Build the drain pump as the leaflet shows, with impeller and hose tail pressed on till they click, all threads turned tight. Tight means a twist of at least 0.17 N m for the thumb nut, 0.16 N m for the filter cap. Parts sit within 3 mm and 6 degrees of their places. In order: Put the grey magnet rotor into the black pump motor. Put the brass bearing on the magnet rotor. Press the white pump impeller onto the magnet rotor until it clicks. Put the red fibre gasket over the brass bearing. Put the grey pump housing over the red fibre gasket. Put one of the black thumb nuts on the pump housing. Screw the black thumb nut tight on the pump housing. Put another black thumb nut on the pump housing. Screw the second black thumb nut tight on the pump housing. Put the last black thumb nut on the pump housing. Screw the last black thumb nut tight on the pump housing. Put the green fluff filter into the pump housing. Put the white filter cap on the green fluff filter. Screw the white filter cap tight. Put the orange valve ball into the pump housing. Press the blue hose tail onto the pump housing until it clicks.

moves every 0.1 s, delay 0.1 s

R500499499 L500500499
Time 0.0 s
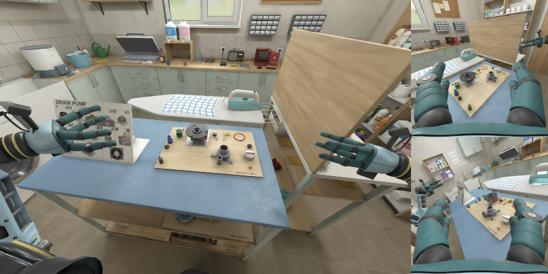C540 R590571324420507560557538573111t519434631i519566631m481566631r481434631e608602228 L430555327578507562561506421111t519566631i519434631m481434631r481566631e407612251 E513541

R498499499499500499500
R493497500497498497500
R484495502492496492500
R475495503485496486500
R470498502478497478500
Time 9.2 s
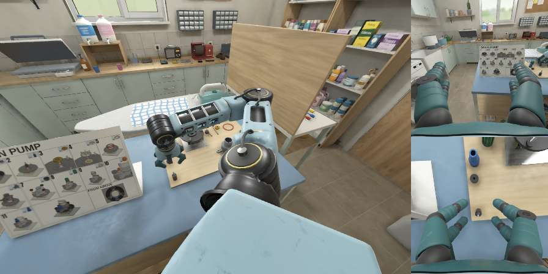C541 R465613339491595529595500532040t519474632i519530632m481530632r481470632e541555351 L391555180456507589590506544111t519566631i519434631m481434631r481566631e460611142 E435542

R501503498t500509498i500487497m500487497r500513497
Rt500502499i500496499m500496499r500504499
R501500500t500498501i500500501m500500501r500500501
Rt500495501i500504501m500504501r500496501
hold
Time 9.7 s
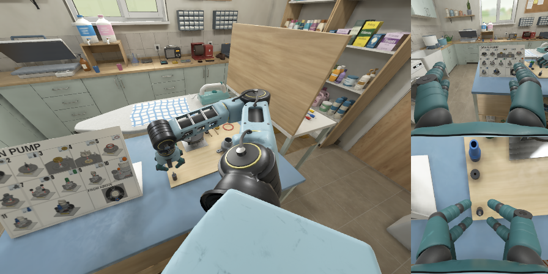C541 R465616338490596528595500532027t519478630i519522630m481522630r481478630e541556351 L391554180456507589590506544111t519566631i519434631m481434631r481566631e460611142 E435542

hold
R501511500500501500500t500505500i500495500m500495500r500505500
R501521500t500505500i500495500m500495500r500505500
R501525500
R501522500t500503499i500495499m500495499r500505499
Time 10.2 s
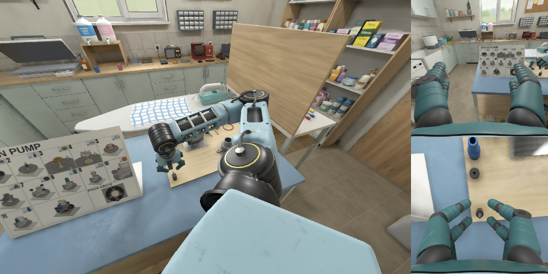C541 R465620338491596528595500531025t519479631i519521631m481521631r481479631e540557351 L391554180456507589590506544111t519566631i519434631m481434631r481566631e460611142 E435542

R501513500t500511496i500484494m500484494r500516494
R501506499500500500500t500504499i500494498m500494498r500506498
Rt500508498i500487496m500487496r500513496
R501500499t500494502i500508503m500508503r500492503
hold
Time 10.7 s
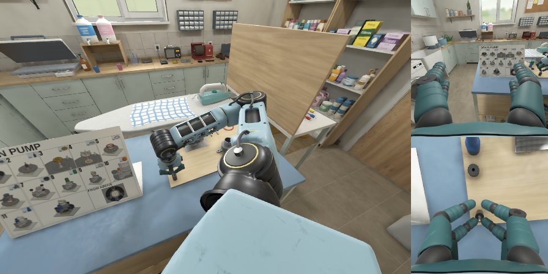C541 R465624338491596528595500531005t519487629i519509627m481510628r481490628e539558351 L391554180456507589590506544111t519566631i519434631m481434631r481566631e460611142 E435542

Rt500494502m500511503r500489503
Rm500505502r500495502
Rm500502501r500498501
Rt500504500i500496500m500496500r500504500
Rm500494500r500505500
Rt500504500r500505500
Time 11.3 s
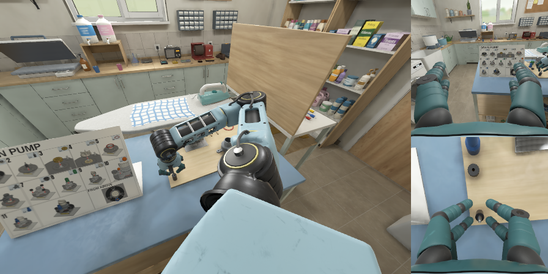C541 R465624338491596528595500531020t519482631i519518631m481519631r481481631e539558351 L391554180456507589590506544111t519566631i519434631m481434631r481566631e460611142 E435542

Rt500504500i500496500m500495500r500505500
Rt500504501i500496501m500495500r500505500
Rt500504501m500495500r500505500
Rt500505500i500496500m500495500r500505500
Rt500506500i500494500m500495500r500505500
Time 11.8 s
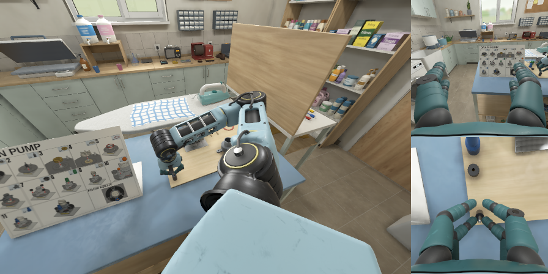C541 R465624338491596528595500531007t519488632i519512631m481511631r481489631e539558351 L391554180456507589590506544111t519566631i519434631m481434631r481566631e460611142 E435542

Rt500506500i500494500m500499500r500501500
Ri500495500
Rt500504497i500494497m500491496r500509496
Rt500507495i500489493m500485493r500515493
Rt500502498i500496497m500493497r500507497
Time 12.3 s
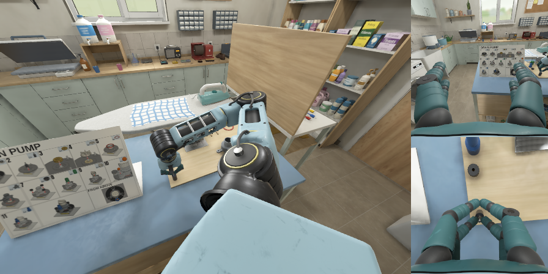C541 R465624338491596528595500531000t519494632i519507632m481510632r481490632e539558351 L391554180456507589590506544111t519566631i519434631m481434631r481566631e460611142 E435542

Rr500506498
hold
Ri500497499
R501498500
R501488500500499500500t500501499
R502478504500498500500
R505472519500495500500
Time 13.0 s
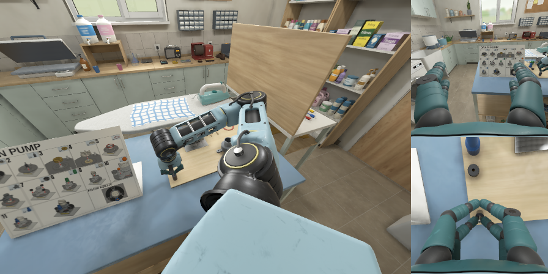C541 R465623338491596528595500531000t519494630i519507631m481509631r481491632e540558351 L391554180456507589590506544111t519566631i519434631m481434631r481566631e460611142 E435542

R509472537500492500500
R512473553500490500500t500503500
R515474562500488500500
R516474566500488500500e528489487
R516474568501487500500t500502499
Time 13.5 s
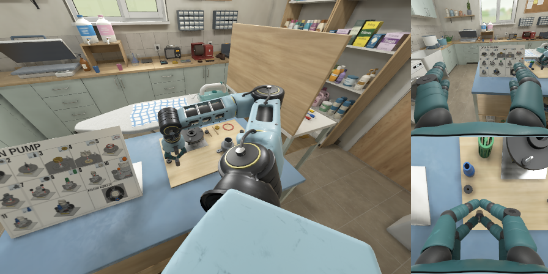C541 R468613353488596526591500541000t519494631i519507631m481509631r481491632e549551347 L391554180456507589590506544111t519566631i519434631m481434631r481566631e460611142 E435542

R516474567501487500500
R516474567501487500500
R516474567501488501500
R516475567501488501500
R515479563501488500500
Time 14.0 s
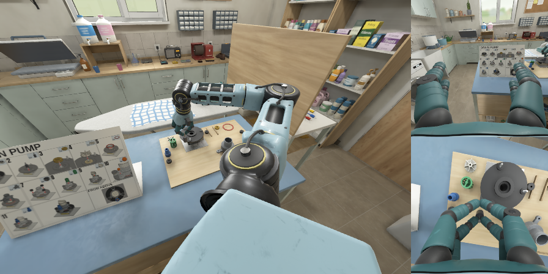C541 R474602381484596523582500557000t519494631i519507631m481509631r481491632e555549344 L391555180456507589590506544111t519566631i519434631m481434631r481566631e460612142 E435542

R514486555501488500500
R509500537501490500500
R506513519501493500500
R502515506
hold
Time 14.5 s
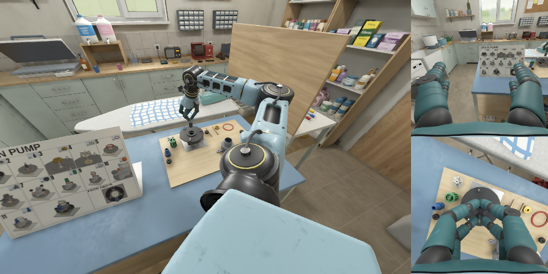C541 R478599401480596520573501569000t519494631i519507631m481509631r481491632e552550346 L391555180456507589590506544111t519566631i519434631m481434631r481566631e460612142 E435542

hold
hold
hold
hold
hold
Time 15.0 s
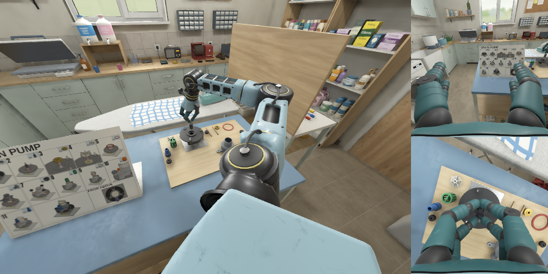C541 R478602401480596521572500570000t519494631i519507631m481509631r481491632e552550346 L391555180456507589590506544111t519566631i519434631m481434631r481566631e460612142 E435542

hold
hold
R501508499500500501500
R501517499
R501525499500500502500
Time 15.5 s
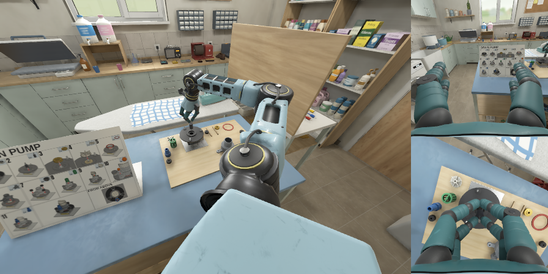C541 R478602401480596521572500570000t519494631i519507631m481509631r481491632e552550346 L391555180456507589590506544111t519566631i519434631m481434631r481566631e460612142 E435542

R500528498
R500528498
R501526498
R501521499
R501516499
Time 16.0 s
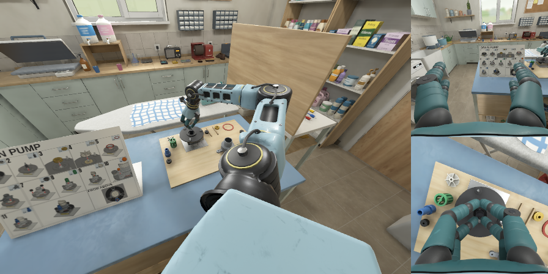C541 R478613401478595520572501570000t519494631i519507631m481509631r481491632e552551346 L391555180456507589590506544111t519566631i519434631m481434631r481566631e460612142 E435542

R501512499
R501510499
R501507499
hold
hold
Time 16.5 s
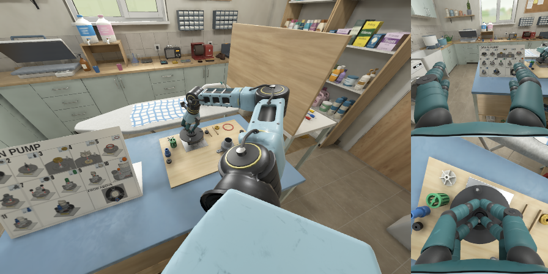C541 R478619401478595520572502570000t519494631i519507631m481509631r481491632e551551346 L391555180456507589590506544111t519566631i519434631m481434631r481566631e460612142 E435542

hold
hold
Rt500499499i500500499m500497498r500503498
Rt500493500i500506500m500504499r500496499
Rt500489501i500510501m500508500r500492500
Rt500490501i500510501m500509500r500491500
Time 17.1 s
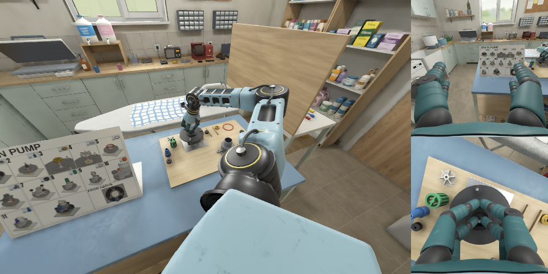C541 R478619401478595520572501570000t519492630i519508630m481510631r481490631e551551346 L391555180456507589590506544111t519566631i519434631m481434631r481566631e460612142 E435542

hold
Rm500503500r500497500
hold
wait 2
R501491499
R501482499
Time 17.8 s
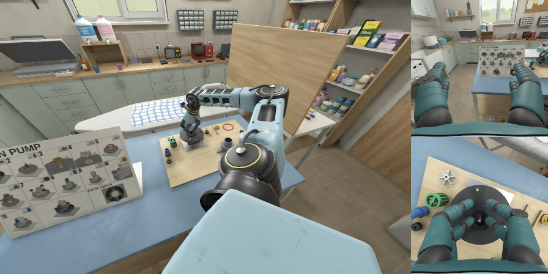C541 R478619401478595521572501570019t519482631i519518631m481518631r481482631e551551346 L391555180456507589590506544111t519566631i519434631m481434631r481566631e460612142 E435542

R501476499
R500477499
R500484499
hold
hold
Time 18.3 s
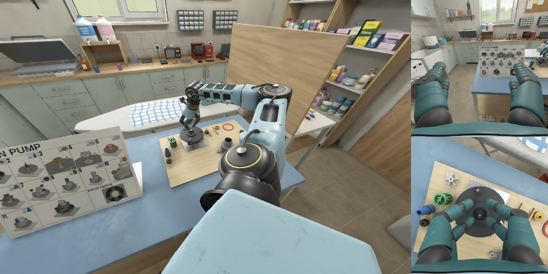C541 R478612401478595521572501570019t519482631i519518631m481518631r481482631e552550346 L391555180456507589590506544111t519566631i519434631m481434631r481566631e460612142 E435542

hold
hold
Rt500497501i500502501m500502501r500498501
Rt500486503i500514503m500514503r500486503
Rt500469504i500531504m500531504r500469504
Rt500462500i500542500m500542500r500458500
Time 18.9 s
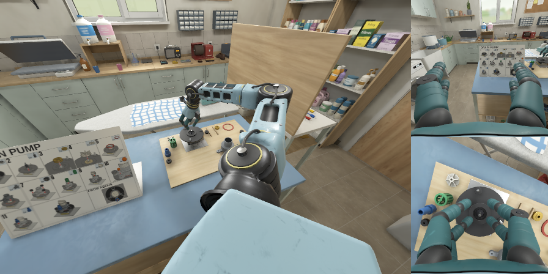C541 R478612401478595521572501570034t519474633i519524633m481524633r481476633e552550346 L391555180456507589590506544111t519566631i519434631m481434631r481566631e460612142 E435542

Rt500465497i500537497m500537497r500463497
Rt500479496
hold
Ri500504498
hold
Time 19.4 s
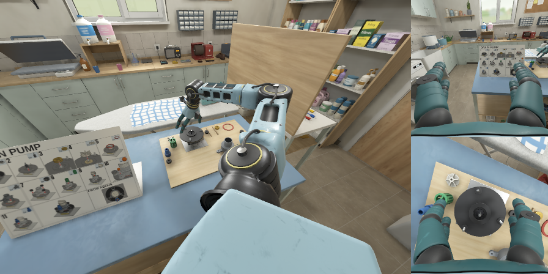C541 R478612401478595521572501570111t519434632i519566632m481565631r481434632e552550346 L391555180456507589590506544111t519566631i519434631m481434631r481566631e460612142 E435542

R501493499t500512500i500489500m500489500r500511500
R501482499500502500500i500488500
R505478502500508500500t500510499i500489499m500489499r500510499
R512484507500517500500t500509499i500490499m500490499r500509499e503501499
R521495512500525500500t500510499i500490499m500489499r500510499e506502497
R529506517501531500500t500511494i500488494m500488494r500511497
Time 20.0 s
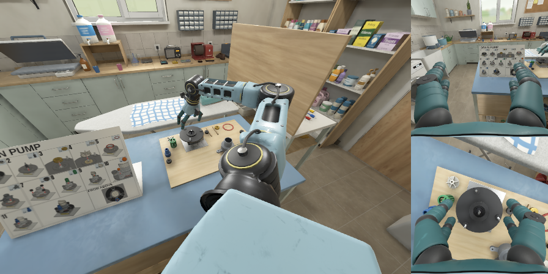C541 R479606402480595522577502564089t519448631i519553631m481553631r481446631e553550346 L391555180456507589590506544111t519566631i519434631m481434631r481566631e460612142 E435542

R533513521501534500500t500512487i500487488m500487488r500512491
R536516522501535500500t500516483i500482483m500483483r500515485
R536517523501535500500t500514486i500486485m500486485r500516484
R537517523501535499500t500510490i500489488m500489488r500513486
R537517523501535499500t500504496i500496495m500496495r500506493
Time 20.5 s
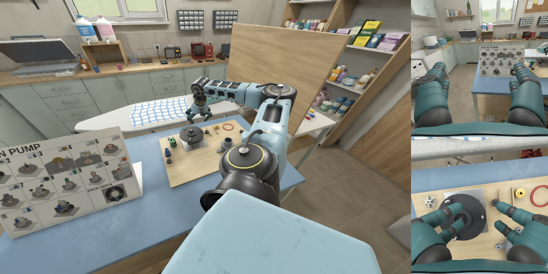C541 R492611411491595529597502523045t519470615i519531617m481532617r481466619e554550345 L391554180456507589590506544111t519566631i519434631m481434631r481566631e459611142 E435542

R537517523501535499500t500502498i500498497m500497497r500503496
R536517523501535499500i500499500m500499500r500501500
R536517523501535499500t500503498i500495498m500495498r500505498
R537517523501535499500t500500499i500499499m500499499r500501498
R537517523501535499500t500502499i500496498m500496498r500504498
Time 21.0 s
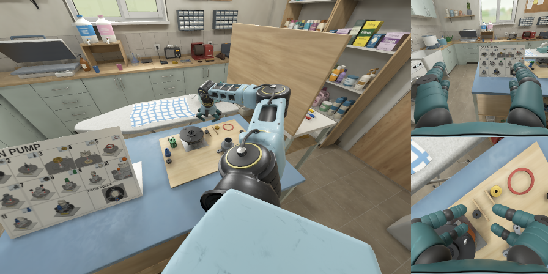C541 R507618421507595530596501473035t519475610i519526611m481526611r481474612e551551346 L391554180456507589590506544111t519566631i519434631m481434631r481566631e459611142 E435542

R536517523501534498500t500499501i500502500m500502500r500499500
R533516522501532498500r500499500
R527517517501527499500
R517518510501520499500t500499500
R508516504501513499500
